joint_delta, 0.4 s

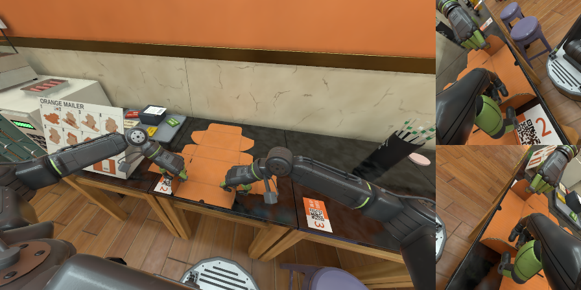R joints 65 31 -79 109 80 -59 -17, 375 22 43, 0 1 -100, 0 100 1, 10, tips 18 29 106, 18 65 107, 6 44 74, -10 40 66, -22 39 59. L joints 49 71 -59 109 108 -67 -62, 372 256 44, 0 0 -100, 0 100 0, 10, tips 18 -29 106, 18 -65 108, 6 -43 75, -10 -40 66, -21 -39 60. Torso joints 337. Base. Camera 101 21 550, 70 17 -70, 23 -97 0

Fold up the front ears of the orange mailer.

R476495488481480521476499t500500500i500500500m500500499r500500499l500500500 L473491490483486525477501t499501501i500500500m500500499r500500500l500500500 B500500500
